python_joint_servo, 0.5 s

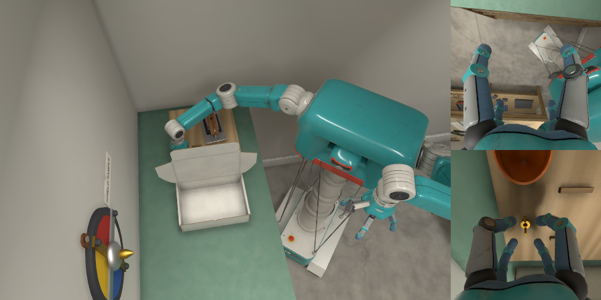R joints 0 68 3 71 68 -86 -103, 310 -690 909, 0 0 -100, 9 100 0, 45, tips 0 -29 123, 30 0 123, 0 30 123, -30 0 123. L joints 117 46 -65 81 -59 113 -20, 401 121 1387, 0 0 -100, 0 -100 0, 126, tips 0 73 123, 73 0 123, 0 -73 123, -73 0 123. Torso joints 556. Base. Camera 901 -24 2310, -44 -30 -85, -53 85 -2
right.servo_j([-0.006, 1.183, 0.058, 1.245, 1.186, -1.495, -1.804])
right.gripper.move(0.045)
right.move_thumb(0.000, -0.029, 0.123)
right.move_index(0.030, 0.000, 0.123)
right.move_middle(0.000, 0.030, 0.123)
right.move_ring(-0.030, 0.000, 0.123)
left.servo_j([2.048, 0.811, -1.137, 1.419, -1.033, 1.975, -0.352])
left.gripper.move(0.126)
left.move_thumb(0.000, 0.073, 0.123)
left.move_index(0.073, 0.000, 0.123)
left.move_middle(0.000, -0.073, 0.123)
left.move_ring(-0.073, 0.000, 0.123)
torso.move(0.556)
base.move(0.000, 0.000, 0.000)

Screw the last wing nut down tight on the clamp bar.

right.servo_j([0.014, 1.149, 0.028, 1.195, 1.161, -1.457, -1.828])
right.gripper.move(0.025)
right.move_thumb(0.000, -0.018, 0.123)
right.move_index(0.017, 0.000, 0.123)
right.move_middle(0.000, 0.018, 0.123)
right.move_ring(-0.017, 0.000, 0.123)
left.servo_j([2.048, 0.812, -1.136, 1.420, -1.033, 1.975, -0.351])
